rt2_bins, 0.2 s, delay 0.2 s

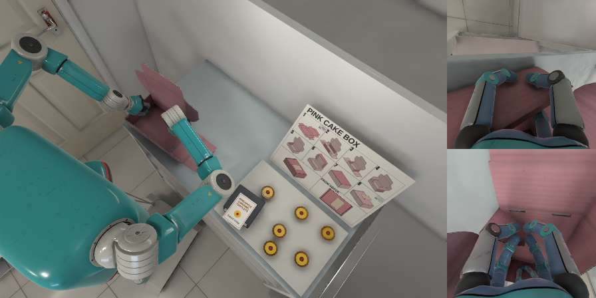R 472 -28 911, 20 19 -96, -65 76 1, 17, tips 0 -14 123, 13 0 123, 0 17 125, -12 0 122. L 496 194 882, 52 -6 -85, 67 65 36, 10, tips 0 18 120, 18 0 122, 0 -6 122, -6 0 121. Base. Camera 115 -464 1886, 36 22 -91, 53 -85 0

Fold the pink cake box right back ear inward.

0 142 141 128 124 120 128 225 128 128 128 128 128 128 128 128 128 126 128 129 128 128 128 128 128 128 255 128 128 128 128 128 128 128 128 128 128 128 128 128 128 128
